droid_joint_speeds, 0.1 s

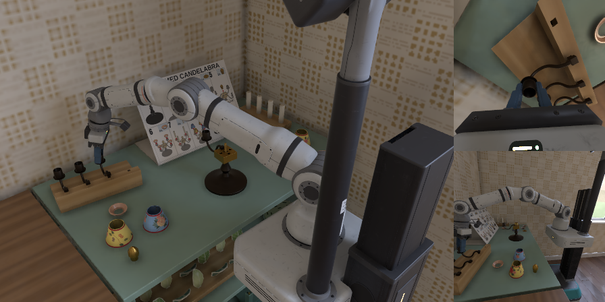R joints -19 67 44 7 61 -36, 787 269 89, 10 15 -98, -78 62 1, 28. Torso joints 477. Base. Camera -419 694 928, 64 -53 -56, -64 -77 -1

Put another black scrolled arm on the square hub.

[-0.01, -0.19, 0.11, -0.05, 0.06, 0.03, 0.99, 0.000, 0.000, 0.000, 0.00]
